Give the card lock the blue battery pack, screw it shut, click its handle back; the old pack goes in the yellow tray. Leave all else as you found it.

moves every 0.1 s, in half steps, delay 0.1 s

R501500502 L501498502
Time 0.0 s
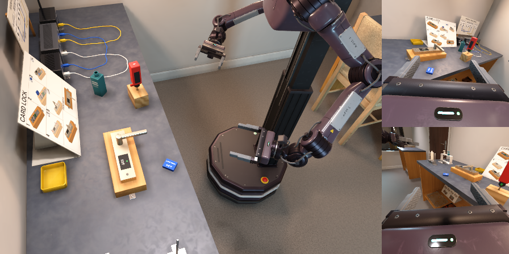C550 R528722540472507404405483526110e609677612 L547706413405507532530484594110e650648441

R501498502
R499496498500498503500
R496492495501496507500
R494488489503492510500
R490482485505488516500
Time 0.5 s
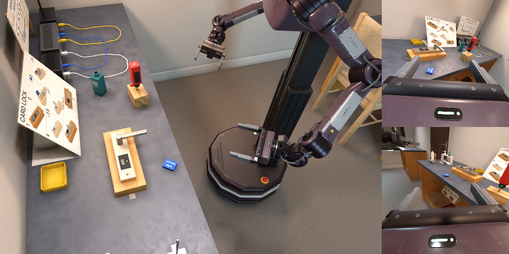C550 R528721539474507404405481525110e608677613 L547706413405507532530484594110e650648441

R490476480506486521500
R490472477506484523500e466500514
R490470475507482528500e458498518
R490468475508478532500e451496518
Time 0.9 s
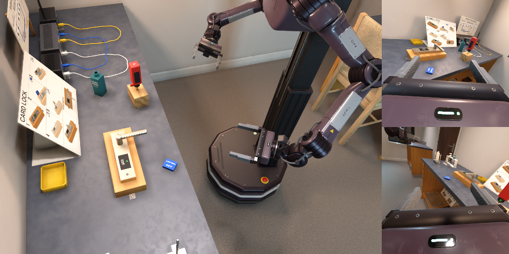C550 R525716534484508402408464512110e600677615 L547706413405507532530484594110e650648441

R492468473508476537500e445494518
R493466475509474541500e441492519
R496466475512470544500e438488521
R497468480513468546500e433484522
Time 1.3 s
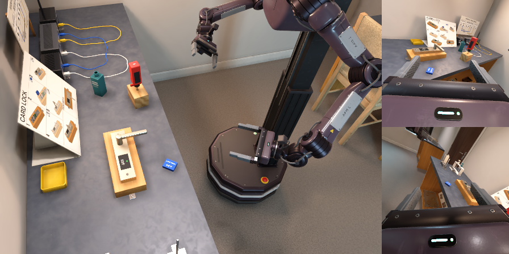C550 R523709528500512401422438492110e587675620 L547706413405507532530484594110e650648441

R499472486513468549500e432478523
R503476490514466550500e433470525
R504480499515464552500e431464526
R503484508515462552500e433458528
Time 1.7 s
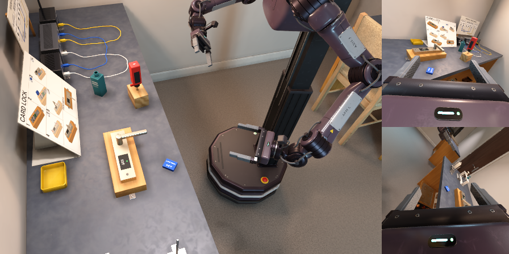C550 R522703524518527405455417468110e572669625 L547706413405507532530484594110e650648441

R504490518518462552500e433452528
R501494527518460552500e437446530
R497498538518460552500e441442529
R493500549520460551500e447436529
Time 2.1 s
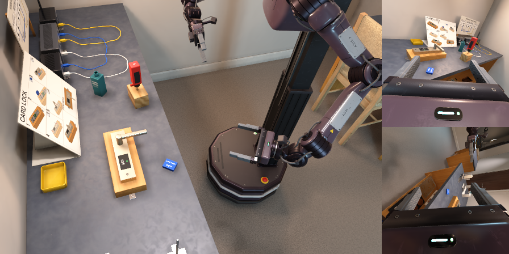C550 R522701527529545416496413452110e561661630 L547706413405507532530484594110e650648441

R490502559521460550500e451430528
R488502568522460547500e458428528
R484500576522460544500e465428527
R481498586522460541500e471424528
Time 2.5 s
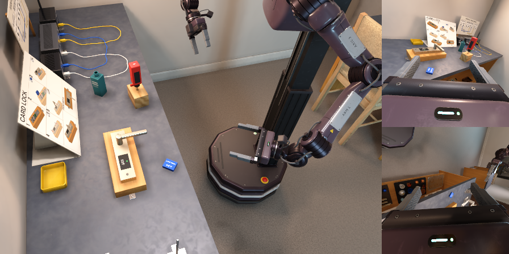C550 R520702539530569434543428445110e551646636 L547706413405507532530484594110e650648441

R481498592524462537500e481424528
R479494596523464535500e491426527
R480488597522464531500e497428525
R481484599522466528500e504432525
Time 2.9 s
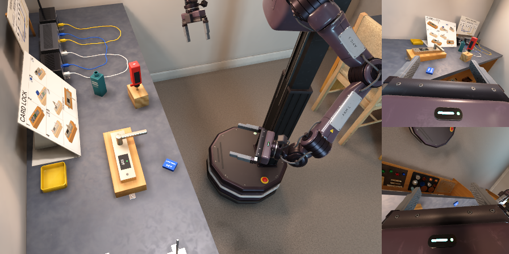C550 R515702559524586455576455453110e548629643 L547706413405507532530484594110e650648442

R484482596521468524500e507432522
R487482594520470520500e513442520
R491478591519472518500e522448521
R495478588518474516500e525450521
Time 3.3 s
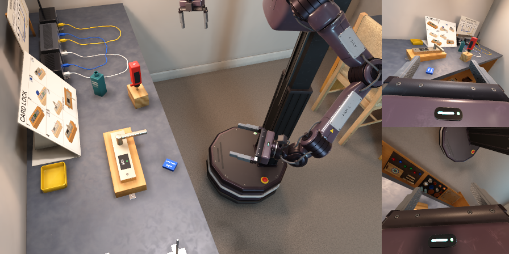C550 R510697582514596477593479471110e552612650 L547706413405507532530484594110e650648441

R499478580516476513500e526454517
R501478573514478512500e528466516
R505480568513480510500e530472515
R509482559511482507500e531474516
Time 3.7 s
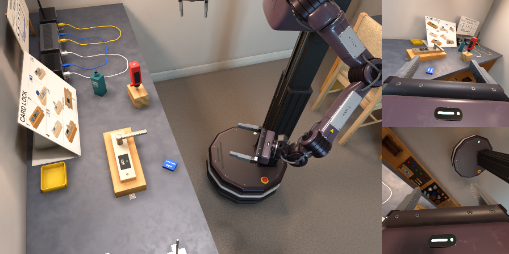C550 R510693599507599490599492487110e559604654 L547706413405507532530484594110e650648441

R510482551508482507500e532478515
R512484544508484507500e530482512
R513488539507486505500e525490509
R512490531505486503500e522490508
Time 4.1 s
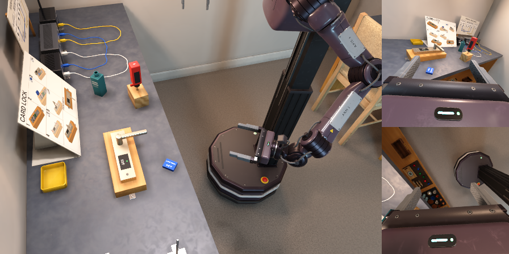C550 R512690609503600496600497498110e564601657 L547706413405507532530484594110e650648442

R511492527504488502500e518492506
R510492523502490503500e521494507
R511494517502492503500e515496503
R510496513501492502500e514500504
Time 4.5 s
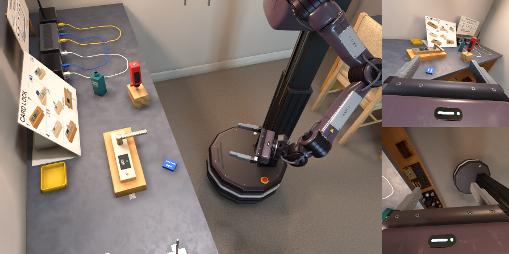C550 R514688615501600499600499507110e569599659 L547706413405507532530484594110e650648441

R507496509501494502500e510498503
R506498508501496502500
hold
R504498502
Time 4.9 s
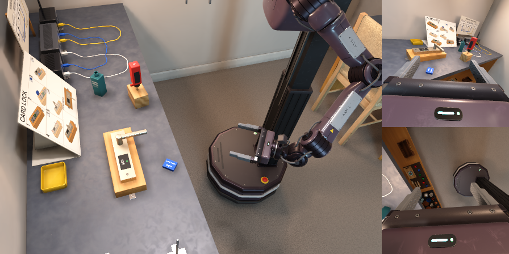C550 R515687618500600500599500512110e572599659 L547706413405507532530484594110e650648441

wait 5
R503498500
hold
hold
hold
B503503502
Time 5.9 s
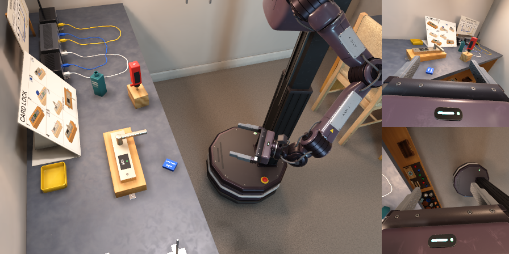C550 R515687618500600500599500512110e572599660 L547706413405507532530484594110e650648441

B509509508
B517516516
B525524523
B533531528
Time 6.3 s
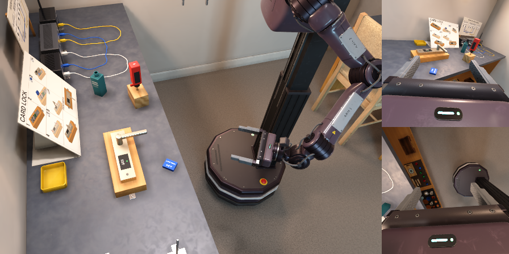C550 R506687608499600499599501517110e560599651 L546705405404507527526484595110e647648436

B538537533
B542542538
B545545541
B546546541
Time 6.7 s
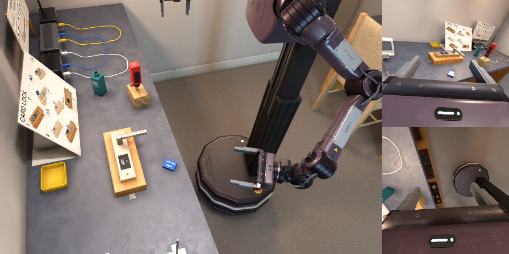C550 R480687575500600500596500528110e530599625 L543706378402507516515484598110e641648422

B545545541
B544544540
B541541537
B537537533
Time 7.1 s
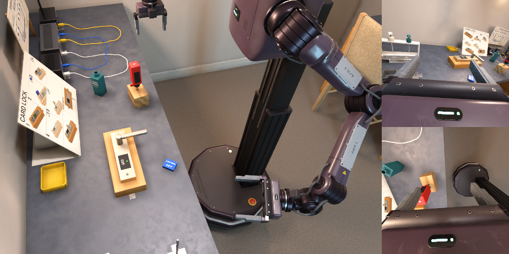C550 R459687543500600500593500538110e507599602 L543706354400507506504484599110e637648410

R505498503500500500500 B531531529
B525523523
B518516516
B509509508
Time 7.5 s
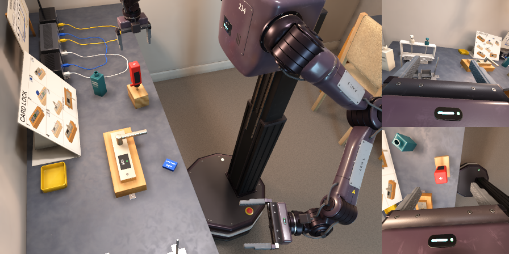C550 R446687515500600500589500546110e486599575 L546706334400507497496483599110e634648397

hold
hold
hold
hold
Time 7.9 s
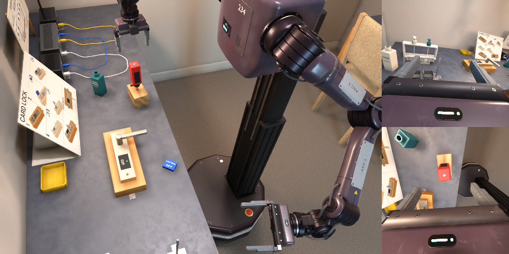C550 R446687515500600500589500546110e486599574 L547705334400507497496484599110e634648396

hold
hold
hold
hold
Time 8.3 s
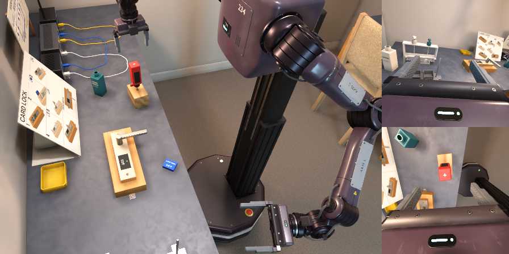C550 R446687514500600500589500546110e485599573 L546706333400507497496484599110e634648396

hold
hold
R501504502 L500504500
R500516500e499516498 L500516500e499518498
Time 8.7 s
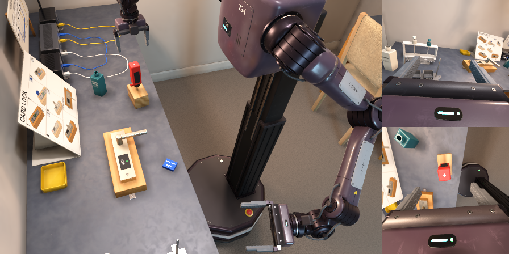C550 R446687515500600500589500546110e485599573 L546706334400507497496484599110e633648396

R502532499e499532498 L500532500e500534500
R503546500e499542498 L503544500e499544498
R501548502e499542498 L504548502e498542497
R501542502e499540498 L501542502e498540497
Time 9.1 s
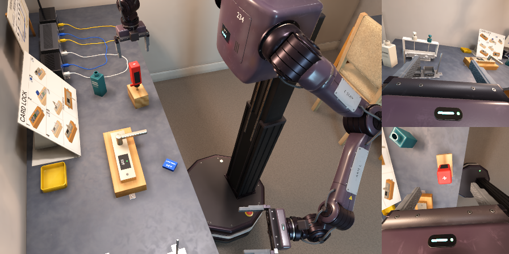C550 R446697514500600500589500546110e484607573 L546715334400507497496484599110e633657395

R501536502e500538500 L500536500e499538498
R501536502e500538500 L503536500e500538500
R503528500e501538502 L503528500e504536505
R503512500e501524502 L501512502e505524506
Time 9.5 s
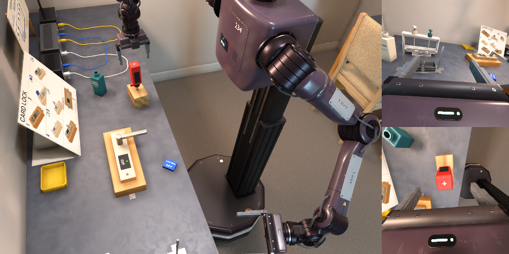C550 R446704514500600500589500546110e484614573 L546723334400507497496484599110e633663395

hold
hold
hold
hold
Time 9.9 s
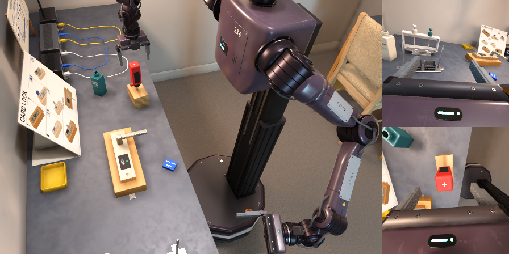C550 R446705514500600500589500546110e485617573 L546723334400507497496484599110e634666396

R498522504500498500462 L490490520499504498497
R497544505500498500460 L478478543498510497491
R498558504500500500460 L464464567497516492500
R500560503500500500460e488522494 L451454587495522491485
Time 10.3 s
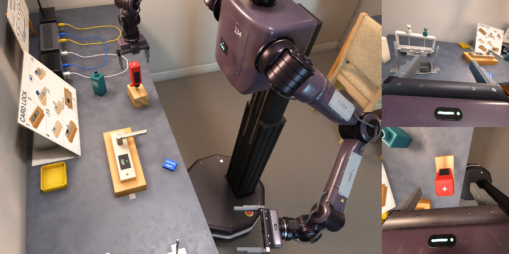C550 R445711515500600500588500547100e484617573 L543720340400509502500485599110e635664398

R501560504500500500473e492530499 L443450596495524491500
R502556503 L440454598495524491497e510484510
R503540500 L434462598495526491500e504494499
R503524500498500501460 L430470596494526492500e498502484
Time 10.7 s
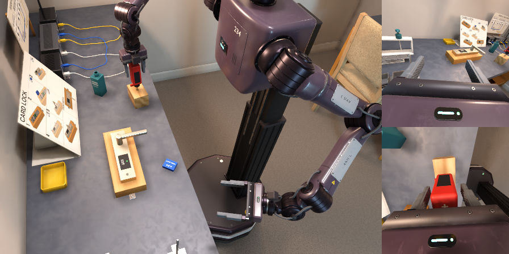C550 R445725515501600500588499547066e481623570 L527709364404518521519488597092e639659401

R503510500498500501460 L423478593492526493500e488512469
R503502500500500500460 L421488590494526492500e478526456
R503498500500500500460 L417494588494526492500e467536445
R503498500500500500490 L414498585492526493500e453544437
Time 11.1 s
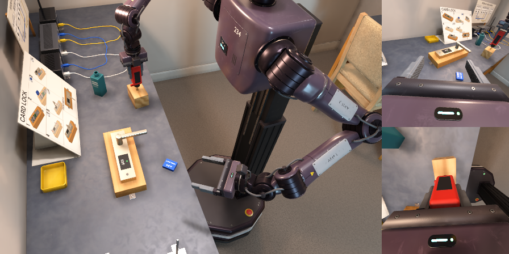C550 R445726515500600500588500547042e481623571 L509706384411525538537491592092e634664392

R502498499500500500490 L412502582491526492500e437550430
R502498499500500500490 L412504579491526492500e420556428
L410506576492526493500
L409510572492524493500
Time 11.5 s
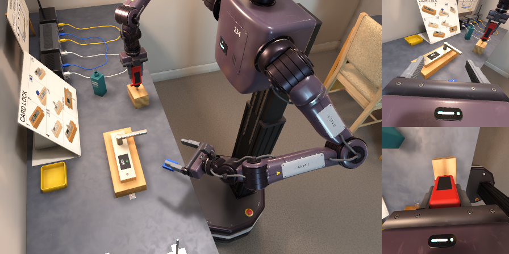C550 R445726515501600500588500547042e481623570 L492707400420531552553494585092e623673381

L406512569489524493500e372556451
L405514567489526493500e357554467
L403516564491526495500e350544481
L400518561491526495500e346530492
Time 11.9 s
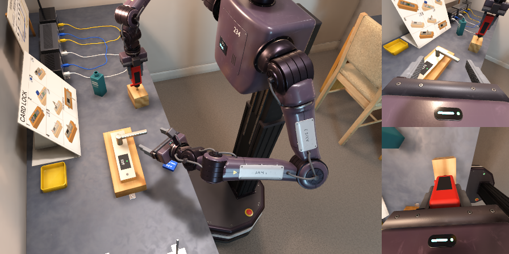C550 R445726515501600500588499547042e481623570 L468710417435540564569497572092e588687370

L404518556491524495500e347516503
L410516553490524497500e356504511
L433512540493518498500
R504498499 L457506526496512498500
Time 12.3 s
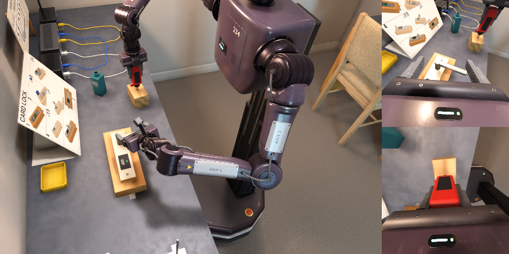C550 R445726515501600500588499547042e481623571 L448714428447546572581500559092e559688371

L481502512
hold
hold
hold
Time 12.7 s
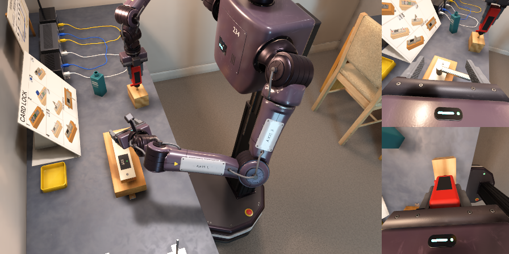C550 R445726515500600500588500547042e481623571 L445715430449547573582500557092e555688372

hold
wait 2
R503498498 L503498498
hold
hold
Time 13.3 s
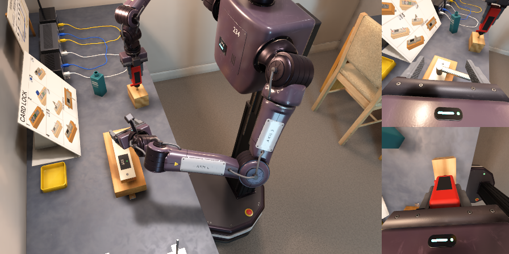C550 R445726515500600500588500547042e481623571 L445715430449547572582500558092e555688372

hold
R503476498
R502452499
R502424499500500500500
